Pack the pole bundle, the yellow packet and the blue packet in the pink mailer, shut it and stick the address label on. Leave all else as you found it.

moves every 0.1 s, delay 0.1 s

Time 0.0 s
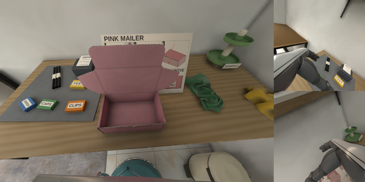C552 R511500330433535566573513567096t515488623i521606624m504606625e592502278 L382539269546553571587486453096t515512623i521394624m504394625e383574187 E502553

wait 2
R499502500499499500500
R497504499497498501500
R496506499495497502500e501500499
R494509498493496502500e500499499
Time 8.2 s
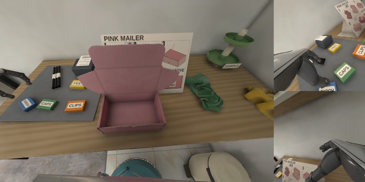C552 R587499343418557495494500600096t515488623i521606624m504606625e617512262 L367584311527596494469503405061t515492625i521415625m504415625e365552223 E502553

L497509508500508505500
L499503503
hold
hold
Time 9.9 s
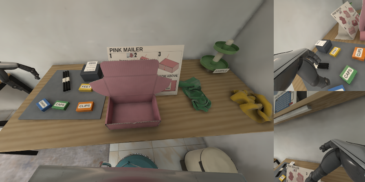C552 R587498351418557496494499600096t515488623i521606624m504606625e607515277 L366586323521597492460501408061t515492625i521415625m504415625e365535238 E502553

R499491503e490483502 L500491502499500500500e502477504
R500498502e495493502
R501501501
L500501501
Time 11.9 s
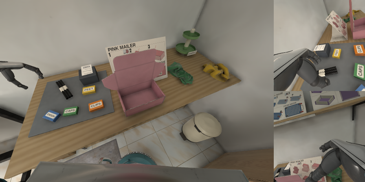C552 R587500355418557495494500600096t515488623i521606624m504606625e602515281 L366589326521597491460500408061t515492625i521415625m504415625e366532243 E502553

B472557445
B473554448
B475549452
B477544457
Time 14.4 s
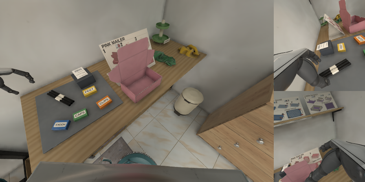C552 R587500355418557495494500600096t515488623i521606624m504606625e602515281 L354593320520598495468502405061t515492625i521415625m504415625e364540237 E502553

L487523492500496500500e500527497
L493527497500498499500e503532501
L501530502499500499500e505531506
L507527508499501499500e507528510
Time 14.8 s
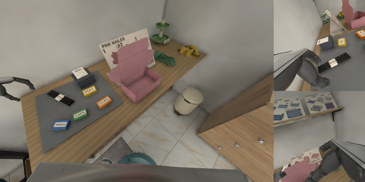C552 R587500355418557495494500600096t515488623i521606624m504606625e602515281 L350603317521598496472502404061t515492625i521415625m504415625e365550235 E502553

L513524512499502499500
L517521516499504499500
L519518519499505499500
L520513520500505500500
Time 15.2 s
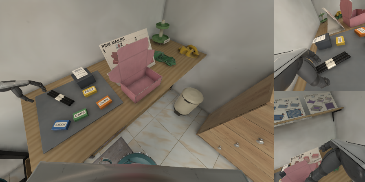C552 R587500355418557495494500600096t515488623i521606624m504606625e602515281 L356613323523597493467501405061t515492625i521415625m504415625e368561242 E502553

L519509519500504501500
L517505516500504501500
L513503513500504501500
L508502509
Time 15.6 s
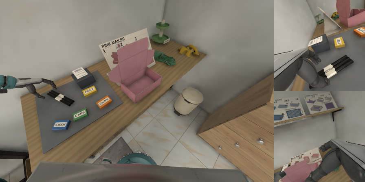C552 R587501355418557495494500600096t515488623i521606624m504606625e602515281 L363617330521597491461500408061t515492625i521415625m504415625e372567250 E502553

L505501505
hold
hold
hold
L502511500500501500500
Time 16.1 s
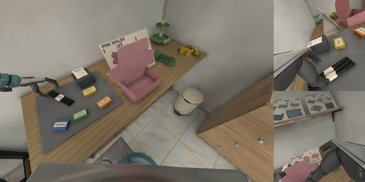C552 R587500355418557495494500600096t515488623i521606624m504606625e602515281 L365617332521597491460500408061t515492625i521415625m504415625e373568252 E502553

L505522499500502500500
L506527499500502500500
L504524499
L504521499500501500500
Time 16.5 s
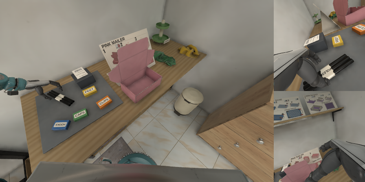C552 R587501355418557495494500600096t515488623i521606624m504606625e602515281 L367625332520597491458500409061t515492625i521415625m504415625e375571253 E502553

L503518499
L502511500
hold
Lm500499500
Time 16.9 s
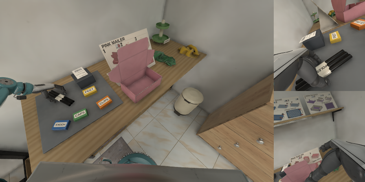C552 R587501355418557495494500600096t515488623i521606624m504606625e602515281 L368632332521597491457500410061t515492625i521415625m504415625e377574254 E502553

Lt500498500i500503500m500503500
Lt500496500i500505500m500505500
Lt500496500i500505500
Lt500496500i500505500m500505500
Lt500496500i500505500m500505500
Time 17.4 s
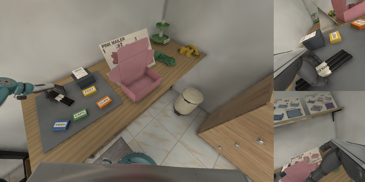C552 R587501355418557495494500600096t515488623i521606624m504606625e602515281 L368632332520597491457500410054t515488625i521420625m504418625e377574254 E502553

Lt500496500i500505500m500505500
Lt500496500i500505500m500505500
Lt500496500i500505500m500505500
Lt500500499i500499500m500505500
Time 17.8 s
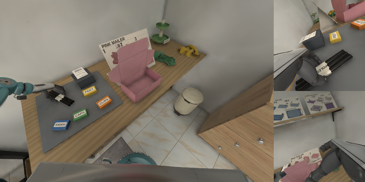C552 R587501355418557495494500600096t515488623i521606624m504606625e602515281 L368632332520597491457500410045t515484625i521425625m505422625e377574254 E502553

Lt500501500i500499500m500505500
Lm500505500
Lm500505500
Lm500505500
Lt501485498i500509499m500504499
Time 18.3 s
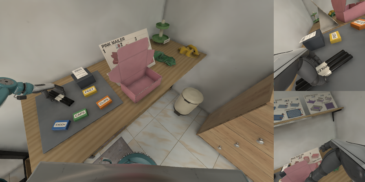C552 R587501355418557495494500600096t515488623i521606624m504606625e602515281 L368632332520597491457500410045t515486625i521424625m505426626e377574254 E502553

Lt502471493i499518496m500509497
Lt503461488i499524493m500513495
Lt503464488m500514495
Lt503463488i500525492m500516495
hold
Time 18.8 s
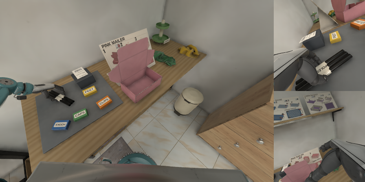C552 R587501355418557495494500600096t515488623i521606624m504606625e602515281 L368632332520597491457500410039t515481624i521427625m504427625e377574254 E502553

hold
hold
L500494500
L500487500
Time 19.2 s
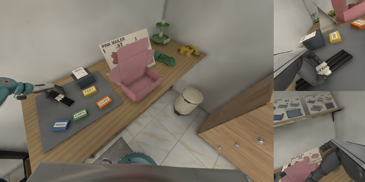C552 R587501355418557495494500600096t515488623i521606624m504606625e602515281 L368632332520597491457500410039t515482624i522427625m504427625e377574254 E502553

L500478500t502469491i499520495m500512497
L500474500t502473493i499517496m500511497
L500475500
L500480500
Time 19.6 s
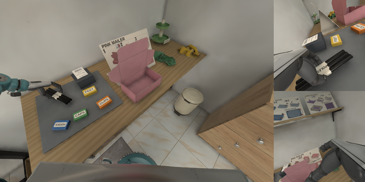C552 R587500355418557495494500600096t515488623i521606624m504606625e602515281 L368624332520597490457500410040t515482625i522427625m504427625e375571252 E502553

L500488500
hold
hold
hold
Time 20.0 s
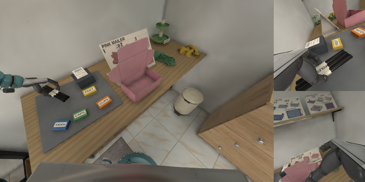C552 R587500355418557495494500600096t515488623i521606624m504606625e602515281 L368618332520597490457500410040t515482624i522427625m504427625e373569251 E502553

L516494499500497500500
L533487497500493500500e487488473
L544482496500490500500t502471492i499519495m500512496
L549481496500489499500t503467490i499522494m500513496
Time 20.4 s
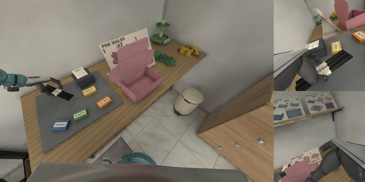C552 R587500355418557495494500600096t515488623i521606624m504606625e602515281 L377615331520598492464500407040t515482624i522427625m504427625e371567245 E502553

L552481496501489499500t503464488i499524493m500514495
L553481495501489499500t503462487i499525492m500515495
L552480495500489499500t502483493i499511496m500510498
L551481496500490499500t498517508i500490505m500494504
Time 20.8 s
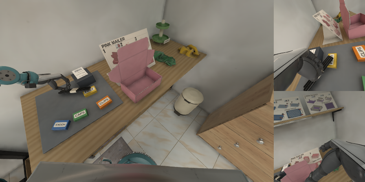C552 R587500355418557495494500600096t515488623i521606624m504606625e602515281 L399607329521598496480500402000t517453616i521445621m504441621e366557238 E502553

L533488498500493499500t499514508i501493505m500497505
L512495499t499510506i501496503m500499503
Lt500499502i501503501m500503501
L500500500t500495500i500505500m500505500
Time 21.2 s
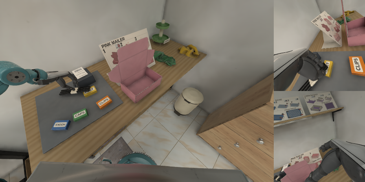C552 R587500355418557495494500600096t515488623i521606624m504606625e602515281 L411602329522597498488500401011t515466624i521439625m504440625e367557240 E502553

Lt500494500i500506500m500505500
Lt500496500m500503500
L494503503500499499500t500508500i500494500m500493500
L484507507500497498500t500515500i500487500m500487500
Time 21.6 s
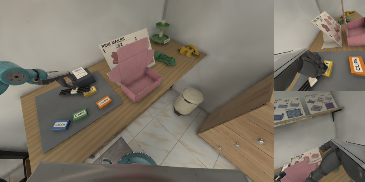C552 R587500355418557495494500600096t515488623i521606624m504606625e602515281 L410602329523597498488500401001t515460625i521444626m504444625e367557240 E502553

L474513513499494496500t500519500i500482500m500483500
L466517517499493495500t500519500i500482500m500484500
L462519519498492495500t500516500i500484500m500485500
L461519519498491495500m500490500
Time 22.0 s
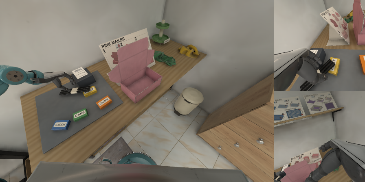C552 R587500355418557495494500600096t515488623i521606624m504606625e602515281 L398608335529596498496499400042t515482625i521424626m504424625e367560240 E502553

L465517517499492495500
L471514514500494496500
L482509509500496498500
L493504504
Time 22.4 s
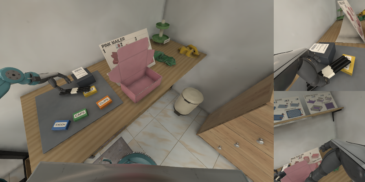C552 R587500355418557495494500600096t515488623i521606624m504606625e602515281 L385615341536593500506497400057t515489625i521416626m504417625e371568245 E502553

hold
hold
L500502500
L502511502499500500500
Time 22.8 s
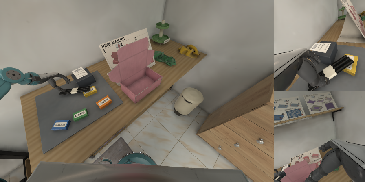C552 R587500355418557495494500600096t515488623i521606624m504606625e602515281 L384615342536593500507498400057t515489625i521416626m504417625e372569246 E502553

L504521503
L504525504499501500500
L504524503
L503521503
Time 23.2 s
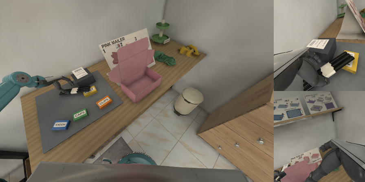C552 R587500355418557495494500600096t515488623i521606624m504606625e602515281 L386624343536593499506496400057t515489625i521416626m504417625e374573248 E502553

L501518502
L500510501
hold
hold
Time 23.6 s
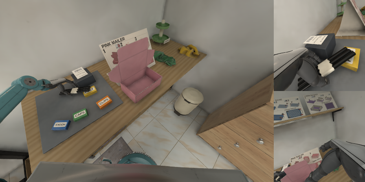C552 R587500355418557495494500600096t515488623i521606624m504606625e602515281 L386630344536593499506496400057t515489625i521416626m504417625e377576249 E502553

L500500500t500496500i500502500m500503500
Lt500494500i500504500m500505500
Li500504500m500505500
Lt500496500i500505500m500505500
Lt500496500i500505500m500505500
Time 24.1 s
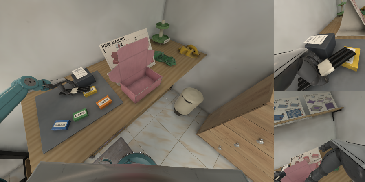C552 R587500355418557495494500600096t515488623i521606624m504606625e602515281 L386630344536593499506496400049t515484625i521420626m504421625e377576249 E502553

Lt500496500i500505500m500505500
Lt500501500i500506500m500501500
Lt500499499i500502499
Lt501484497i500509498m500505498
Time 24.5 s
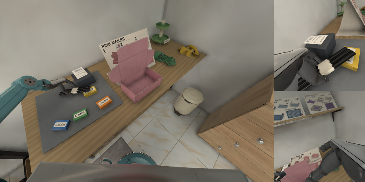C552 R587500355418557495494500600096t515488623i521606624m504606625e602515281 L386630344536593499506496400044t515484625i521425626m504425626e377576249 E502553

Lt502469492i499517496m500510497
Lt503461487i499523493m500513496
Li499524493
Li499525493m501514496
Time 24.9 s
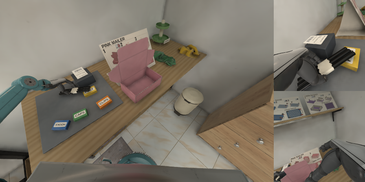C552 R587500355418557495494500600096t515488623i521606624m504606625e602515281 L386630344536593499506496400040t515480624i521426625m504425625e377576249 E502553

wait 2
L500493500
L500485499500500501500
L500476495502499505500
L500471490503499509500
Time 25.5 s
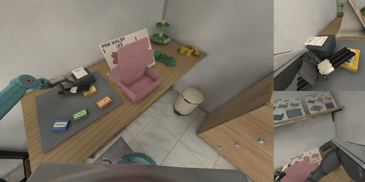C552 R587500355418557495494500600096t515488623i521606624m504606625e602515281 L386627344535593499506496400039t515480624i521426625m504425625e376575249 E502553

L500473489504500509500
L500478491503500507500
L500488495501500504500
L500496499
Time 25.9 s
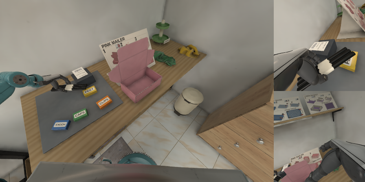C552 R587500355418557495494500600096t515488623i521606624m504606625e602515281 L386616340524597504507502400039t515480624i521426625m504425625e370566242 E502553

hold
hold
L511497492500502500500
L523494485501503500500
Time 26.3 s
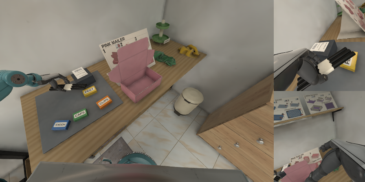C552 R587500355418557495494500600096t515488623i521606624m504606625e602515281 L385615339522597504507502400039t515480624i521426625m504425625e369565242 E502553

L533491478500504500500
L540490475500504500500
L545492478
L549494483
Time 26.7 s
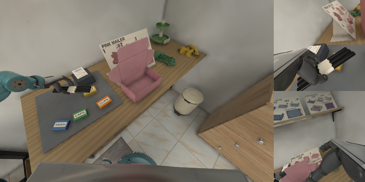C552 R587500355418557495494500600096t515488623i521606624m504606625e602515281 L399612331522598503502503400039t515480624i521426625m504425625e366557237 E502553

L551496488499498499500
L551497492499495499500
L552497495500494500500
L552497497500493500500
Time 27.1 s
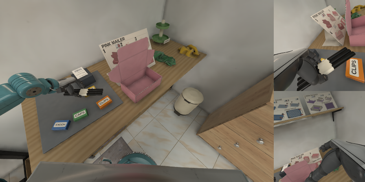C552 R587500355418557495494500600096t515488623i521606624m504606625e602515281 L420610326522597503505502400039t515480624i521426625m504425625e369566239 E502553

L552498498500493500500
L553499499500492500500
L553499500500492500500
L553499501500492500500
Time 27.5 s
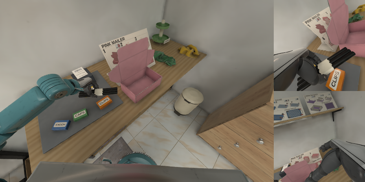C552 R587500355418557495494500600096t515488623i521606624m504606625e602515281 L443609325522597506517503401039t515480624i521426625m504425625e383585252 E502553

L552499502500491500500e551522535
L552499503500491500500e553516533
L552499505500491500500e556512530
L552499507500490500500e558507526
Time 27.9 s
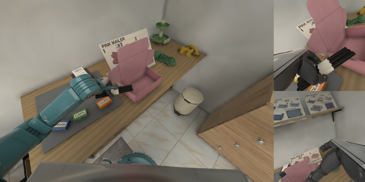C552 R587500355418557495494500600096t515488623i521606624m504606625e602515281 L466608326521597509530503405039t515480624i521426625m504425625e405595267 E502553

L551499511500490500500e558502523
L549500516500489500500e557497521
L545501523500488500500e554491519
L540500531500487500500
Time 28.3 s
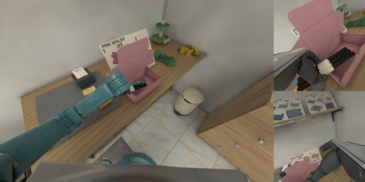C552 R587500355418557495494500600096t515488623i521606624m504606625e602515281 L488608331519597512544502410039t515480624i521426625m504425625e430596278 E502553

L532500539501487499500
L525501543501488499500e534471521
L518501539501490499500e523466523
L513500531501492499500e517469519
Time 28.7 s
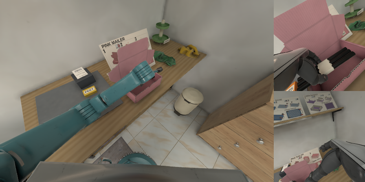C552 R587501355418557495494500600096t515488623i521606624m504606625e602515281 L502609347516598515561502421039t515480624i521426625m504425625e450588286 E502553

L506500518500495499500e510482511
L501500507e502494504
hold
hold
